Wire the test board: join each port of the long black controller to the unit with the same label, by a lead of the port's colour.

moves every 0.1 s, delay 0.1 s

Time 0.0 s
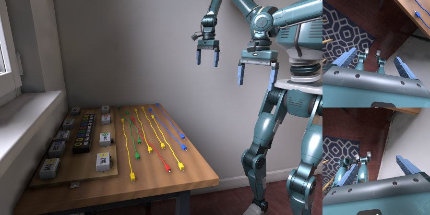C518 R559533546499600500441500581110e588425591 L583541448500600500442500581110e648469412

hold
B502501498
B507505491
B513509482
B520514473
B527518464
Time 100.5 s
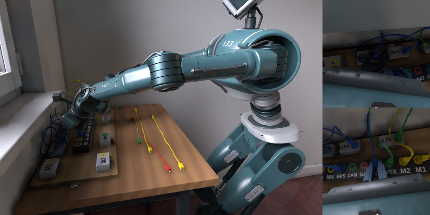C518 R412585472440577480467499594011e500529533 L407584429436577508512500599023e500519385

hold
hold
hold
hold
R502487501 L508489499
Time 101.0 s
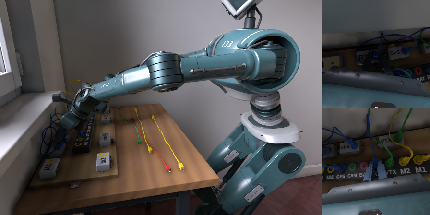C518 R411585472440577480467499594011e500529533 L406585429436577508512500599023e500519385

R505472501500499499500 L517477498
R508463501502493499500 L522470496
R510465502505487497500 L524473494500501499500
R512465503506484496500e500477512 L526475489497504495500
R515464504505483496500e501477514 L529477485493508492500
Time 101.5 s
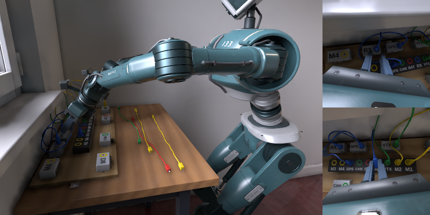C518 R416568474446581475452495588011e499520539 L418571426439579508515502599023e506509373

R518463505505483496500 L532478482491510490500e515477481
R520464505505483496500 L534480481491510489500
R522468506506483497500 L534481481491510489500
R524475507506483497500 L534485482491510489500
R528485509505483496500 L532490484491510489500
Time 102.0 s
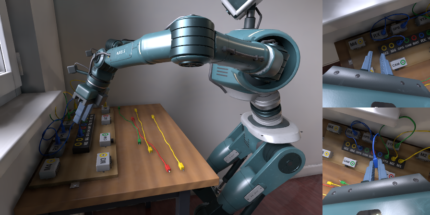C518 R429549477462587469425490565011e501511547 L438560415456590503536515592023e515500363

R532494512505484496500 L531495487491510489500
R534504514506484496500 L530499490491510489500e508492494
R534511514506484496500e508500521 L529502490492510489500e506492496
R531518513506483496500 L528503491492510489500
R526524512506483496500 L528503491491510489500
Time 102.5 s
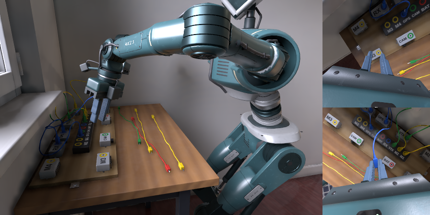C518 R447554484478593470408490538011e505510558 L454560409474596494556520580023e519496359

R521532512505484496500 L528503491491510490500
R516536511505484496500 L529503491491509490500
R512538509506484496500 L529503491491509490500
R510538508506484496500 L528502491491510490500
R508536507506483497500e498511495 L528502491491510489500e503495499
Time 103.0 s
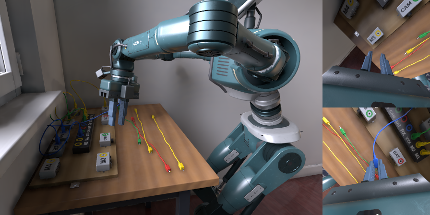C518 R454572489492596475401495511011e506519560 L467561404488598482572521566023e521495357

R506533506506483497500e497509492 L529503491491510489500e503493500
R504529503505484497500e495510488 L528503491491510490500
R503526501505485497500 L528502491492509490500
R502524501504490498500 L529502492492509489500
R500521500 L527502492492509490500
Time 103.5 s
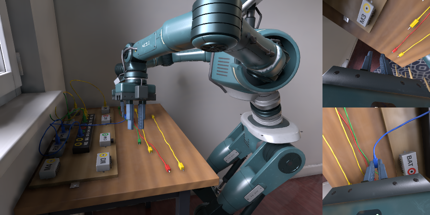C518 R456588491503599484401500483011e504524555 L483562399502594467586515549023e523493357

R500514500500500500500 L516501495494506494500
L505501498498502498500
hold
hold
hold
hold
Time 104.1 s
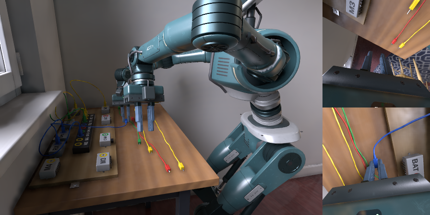C518 R456591491503599484401500483011e504526554 L487563398505592462589513543023e523493357

R496502497
R493505495
R492506494500499500500
R493506494
R494505495
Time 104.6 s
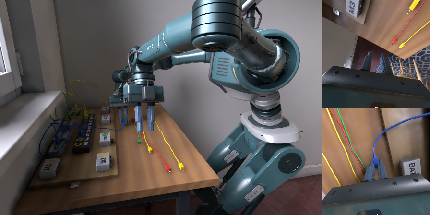C518 R453593488503599484402500482011e503528550 L487563398505592462589513543023e523493357

R495505497
R497505499
R499505499500499500510
R500503500500499500504
hold
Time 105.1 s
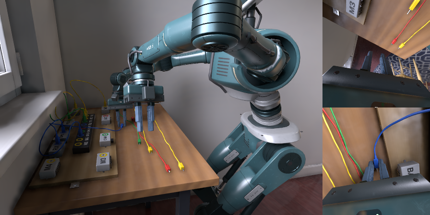C518 R451596487503599484402500481019e503529548 L487563398505592462589513543023e523493357

R500500500507500502500
R500500500514500503500
R500500500517500503500
R500499501517500503500e493488476
R500499500517499503500
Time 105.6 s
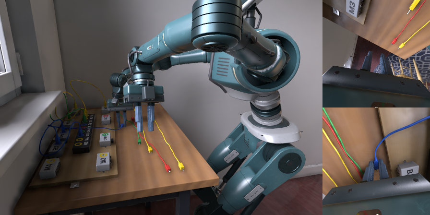C518 R451596488499600506402500481015e500525539 L487563398505592462589513543023e523493357

R500498500517500503500
R500498500517500504500
R501498500517500504500
R501499499517500503500
R500499499517499503500
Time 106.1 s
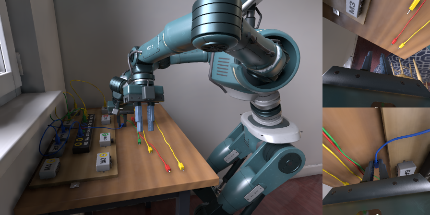C518 R451595488493592537402500482015e498523524 L487563398505592462589513543023e523493357

R500499500517499503500
R501499500517500503500
R501499499517500503500
R501499499517500503500
R500499500517500504500
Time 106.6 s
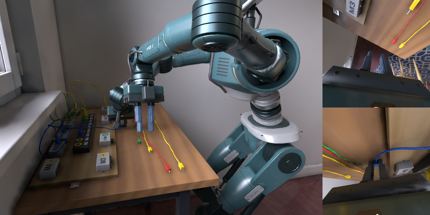C518 R451594488488575565402501482015e501527507 L487563398505592462589513543023e523493357

R501499500516499503500
R501499499510499502500
R500500499503500501500
hold
hold
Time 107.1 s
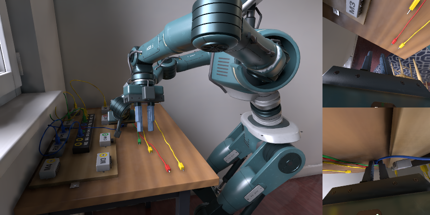C518 R451594487486564575402500481015e504530499 L487563398505592462589513543023e523493357

R500501503500501500504
R500502505500503500500
R500503504500504500500
R500503502500504500500
R500504502
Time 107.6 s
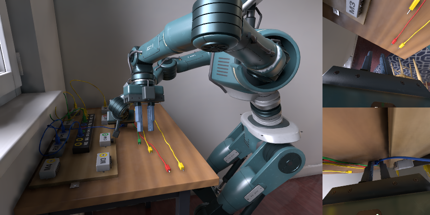C518 R451594488489564576401499486019e505532498 L487563398505593462589513544023e523493357

hold
R500504502500500499481
hold
hold
hold
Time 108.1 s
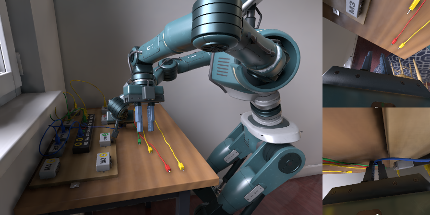C518 R451594489489564576401499486011e505532497 L487563398505592462589513543023e523493357

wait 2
R501502502499500499515
R501501502
hold
R500500500
hold
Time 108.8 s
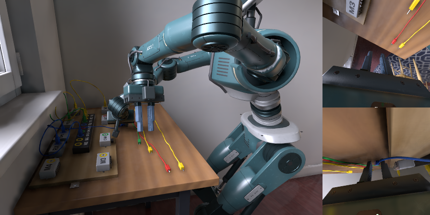C518 R451594489490564576401500486026e504532498 L487563398505592462589513543023e523493357

hold
hold
hold
R499496501500502500504
R498492502500503500500
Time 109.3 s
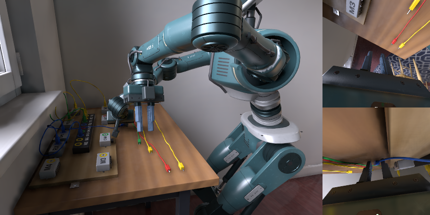C518 R451594489490565576401500487026e504531498 L487563398505592462589513543023e523493357

R498492505501504500500
R499495507501504500500
R500498505
hold
hold
